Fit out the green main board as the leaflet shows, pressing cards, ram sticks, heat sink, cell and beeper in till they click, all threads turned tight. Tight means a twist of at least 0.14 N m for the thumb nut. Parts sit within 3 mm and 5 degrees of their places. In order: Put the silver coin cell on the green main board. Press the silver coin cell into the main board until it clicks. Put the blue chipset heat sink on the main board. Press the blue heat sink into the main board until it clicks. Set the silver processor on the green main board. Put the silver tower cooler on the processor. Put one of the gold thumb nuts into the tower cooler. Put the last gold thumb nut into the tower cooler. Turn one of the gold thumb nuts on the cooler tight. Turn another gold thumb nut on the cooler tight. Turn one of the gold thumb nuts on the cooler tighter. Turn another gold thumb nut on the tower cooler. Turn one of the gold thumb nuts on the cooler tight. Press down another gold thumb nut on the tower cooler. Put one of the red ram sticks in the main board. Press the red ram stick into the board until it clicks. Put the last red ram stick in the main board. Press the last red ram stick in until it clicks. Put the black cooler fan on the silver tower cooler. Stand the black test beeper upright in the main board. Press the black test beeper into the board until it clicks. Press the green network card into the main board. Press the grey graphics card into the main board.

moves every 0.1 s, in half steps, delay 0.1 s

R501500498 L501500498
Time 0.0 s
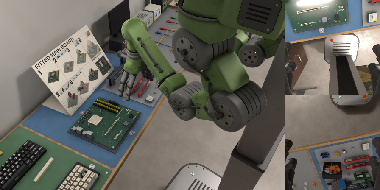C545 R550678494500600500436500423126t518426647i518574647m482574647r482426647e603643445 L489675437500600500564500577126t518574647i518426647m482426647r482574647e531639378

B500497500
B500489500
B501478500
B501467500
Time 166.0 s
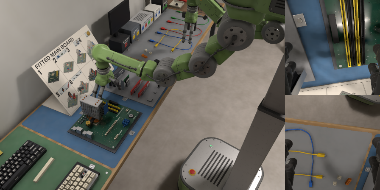C545 R566698575500600500466500406126t518426647i518574647m482574647r482426647e618661523 L450726478500600500436500424126t519574647i518426647m482426646r482574647e522669449

L514500476
L517500475
L520502476t501501499
L524504478
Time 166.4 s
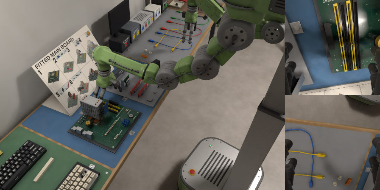C545 R566699575500600500466500406126t518426647i518574647m482574647r482426647e618661523 L452726475499600501434500425126t514572648i518426647m482426646r482574647e525671446

L526504479t504503498
L526506479
L526506482t508504499
L526506483t510505499
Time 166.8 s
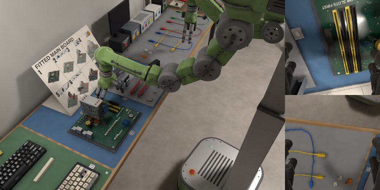C545 R566699575500600500466500406126t518426647i518574647m482574647r482426647e618661522 L454726474498600501431500428126t509572646i518426647m482426646r482574647e528673445

L525506485t512505499
L523506484t513504499
Lt515504499
hold
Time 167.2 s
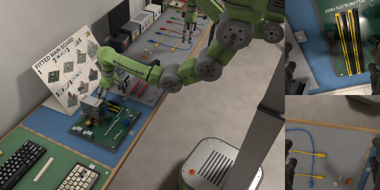C545 R566699575500600500466500406126t518426647i518574647m482574647r482426647e618661522 L457727473499600500432500427126t518572647i518426647m482426646r482574647e529674444

Lt510505497
Lt499500500
Lt495498501
L498500504t495498502
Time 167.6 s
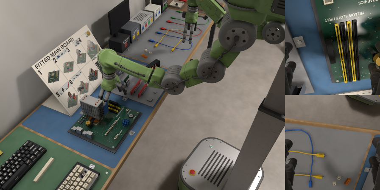C545 R566698574500600500467500406126t518426647i518574647m482574647r482426647e617661523 L457727471500600500435500424126t523576645i518426647m482426646r482574647e529674444

L500500504t496498501
L500500504
L501500503
L500500500
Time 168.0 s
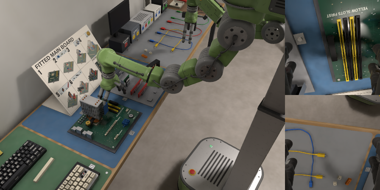C545 R566698575500600500466500406126t518426647i518574647m482574647r482426647e618661523 L456727472500600500436500423126t519574647i518426647m482426646r482574647e528674445

hold
hold
L501498503
L507494514
L509488527t499501500
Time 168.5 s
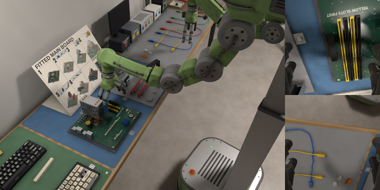C545 R566698575500600500466500406126t518426647i518574647m482574647r482426647e617661523 L456728473500600500436500423126t519574647i518426647m482426646r482574647e528674445

L501488531
L486490529
L476494522
L472498513
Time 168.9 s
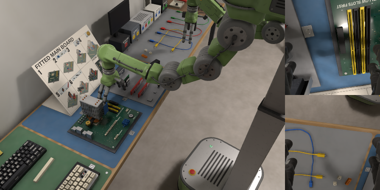C545 R566698575500600500466500406126t518426647i518574647m482574647r482426647e618661523 L455726479500600500436500424126t518574647i518426647m482426646r482574647e525671449

L472502502
L476502495
L487500489
L498500486
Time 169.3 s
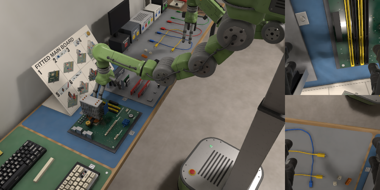C545 R566698575500600500466500406126t518426647i518574647m482574647r482426647e618661523 L449726480500600500436500423126t518575647i518426647m482426646r482574647e520668450

L509502480
L514500476
L517500475
L519500478
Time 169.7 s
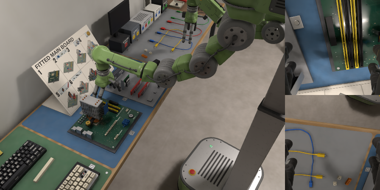C545 R566698575500600500466500406126t518426647i518574647m482574647r482426647e618661523 L451727475499600501435500424126t517573647i518426647m482426646r482574647e523670447

L520502481t502501500
L524504483
L526504483t506502499
L524506483
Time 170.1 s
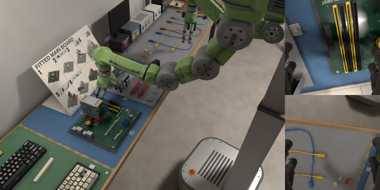C545 R566699575500600500466500406126t518426647i518574647m482574647r482426647e618661523 L453727474499600501432500426126t512572647i518426647m482426646r482574647e526673446

L522504486t509503498
L524504487t511503499
L521504488
Lt513502500
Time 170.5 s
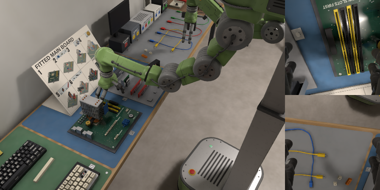C545 R566699575501600500466500406126t518426647i518574647m482574647r482426647e618661522 L454727474499600501430500428126t511574646i518426647m482426646r482574647e528673445

hold
Lt514501500
L519504484t515500500
L520504485t515500499
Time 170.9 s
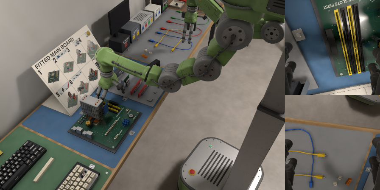C545 R566699575500600500466500406126t518426647i518574647m482574647r482426647e618661522 L454727475499600502429500429126t513575646i518426647m482426646r482574647e528673445

L523504484t515500499
L523504484t516499499
L525502485
Lt516497500
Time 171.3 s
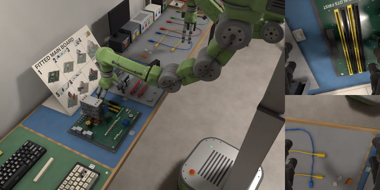C545 R565699575501600500466500406126t518426647i518574647m482574647r482426647e618661522 L454727475499600502428500430126t514576645i518426647m482426646r482574647e528674445

hold
Lt514497500
Lt514499499
Lt508500499
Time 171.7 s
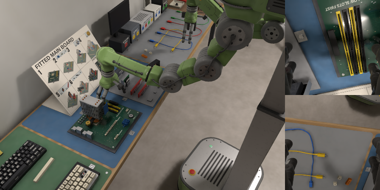C545 R566698574500600500467500406126t518426647i518574647m482574647r482426647e618661522 L458727472499600501433500426126t528572646i518426647m482426646r482574647e530675444

Lt495502500
L499498517t491502501
L500492529t490501501
L496488531
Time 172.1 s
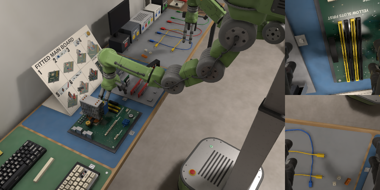C545 R566699575500600500467500406126t518426647i518574647m482574647r482426647e617661523 L457727474500600500435500424126t523574646i518426647m482426646r482574647e529674446

L490488526t496500500
L492492516
hold
hold
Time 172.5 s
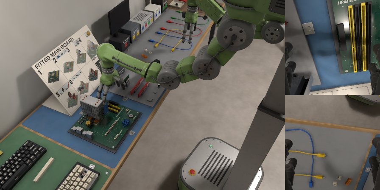C545 R566698575500600500466500406126t518426647i518574647m482574647r482426647e618661523 L455726480500600500436500424126t518574647i518426647m482426646r482574647e526672449

L501498498
hold
hold
L504498497
L505496494
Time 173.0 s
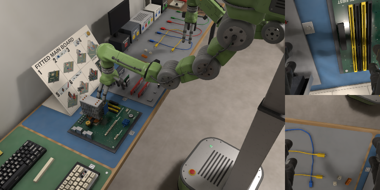C545 R566699575500600500466500406126t518426647i518574647m482574647r482426647e618661523 L455726479500600500436500424126t518574647i518426647m482426646r482574647e526672448

L506496492
hold
hold
hold
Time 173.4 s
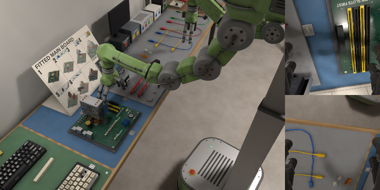C545 R566698575500600500466500406126t518426647i518574647m482574647r482426647e618661523 L456725478500600500436500423126t518574647i518426647m482426646r482574647e527672448

L488498501
L477498502
L473500500
L476502495
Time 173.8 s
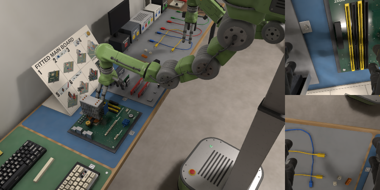C545 R566698575500600500466500406126t518426647i518574647m482574647r482426647e618661523 L452725479500600500436500424126t518574647i518426647m482426646r482574647e523669449

L487502489500500500500
L498500486
L509500480
L514498476
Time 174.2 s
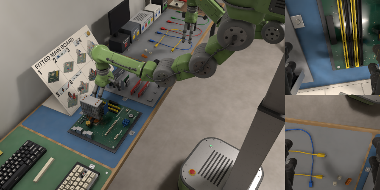C545 R566698575500600500466500406126t518426647i518574647m482574647r482426647e618661523 L450726477500600500436500424126t518574647i518426647m482426646r482574647e522669448

L517500475
L521502475
L525504476t505504499
L527506475
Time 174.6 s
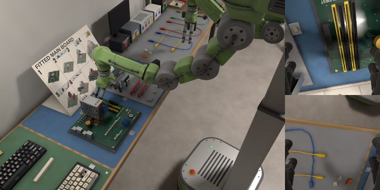C545 R566699575500600500466500406126t518426647i518574647m482574647r482426647e618661523 L452726474499600501433500426126t512571647i518426647m482426646r482574647e525672446

L529506476t509505498
L527506480t511507497
L527506480t513507497
L526506482t514507498
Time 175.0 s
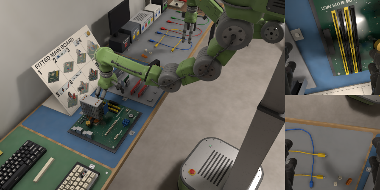C545 R566699575501600500466500406126t518426647i518574647m482574647r482426647e618661522 L454726474499600501430500429126t510572646i518426647m482426646r482574647e528674445

Lt515506498
L524504478t516505498
Lt517504498
Lt518504498
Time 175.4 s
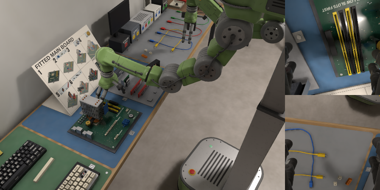C545 R566699575501600500466500406126t518426647i518574647m482574647r482426647e618661522 L455726474499600502428500431126t510574645i518426647m482426646r482574647e528674445

Lt519503499
L521504479t520503498
Lt519503498
L523504480
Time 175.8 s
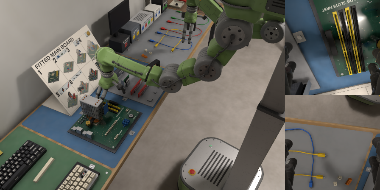C545 R566699575501600500466500406126t518426647i518574647m482574647r482426647e618661522 L455726474499600502427501431126t512575646i518426647m482426646r482574647e528674445

hold
Lt519501499
L524504478
hold
Lt518500499
Lt518499499
L523504480
L522504482t518498500
L524504483t518498500
L524504483t518497500
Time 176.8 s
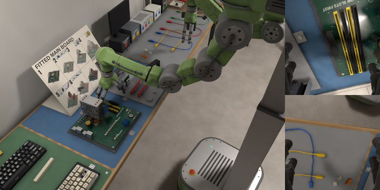C545 R565699575501600500466500406126t518426647i518574647m482574647r482426647e618661522 L455726475499600502427500431126t513576645i518426647m482426646r482574647e528674445

L524504483
Lt517496500
Lt516495501
hold
L524502483t516494501
L513502491
L500500500t516493501
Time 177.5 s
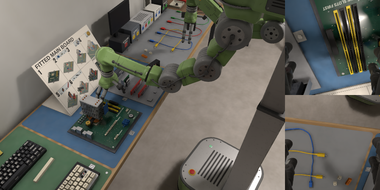C545 R565699575501600500466500406126t518426647i518574647m482574647r482426647e618661522 L454726475499600502427500431126t515576645i518426647m482426646r482574647e527673445

L493498505
L489496508
L494494513t510495501
L502490514t506496501
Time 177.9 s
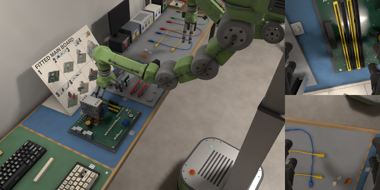C545 R566698574500600500467500406126t518426647i518574647m482574647r482426647e618661522 L451726477500600501432501427126t524573646i518426647m482426646r482574647e523670448

L505492509t499499501
Lt491503500
Lt490504499
hold
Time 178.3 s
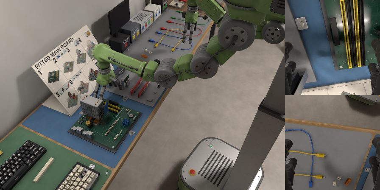C545 R566698575500600500467500406126t518426647i518574647m482574647r482426647e618661523 L451725478500600500435500424126t524571647i518426647m482426646r482574647e522669449

hold
hold
L503488499
L503474499
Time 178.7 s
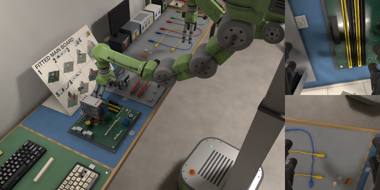C545 R566698575500600500466500406126t518426647i518574647m482574647r482426647e618661523 L451725479500600500436500423126t519574646i518426647m482426646r482574647e522669449

L505454498
L509436495
L523426484
L538424472499498502500
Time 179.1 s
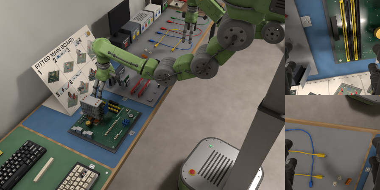C545 R566699575500600500466500406126t518426647i518574647m482574647r482426647e618661523 L453712477499600500436500424126t519574646i518426647m482426646r482574647e523667448

L556432453499496502500
L563440437497494501500
L559446424496494503500
L549450417498494504500
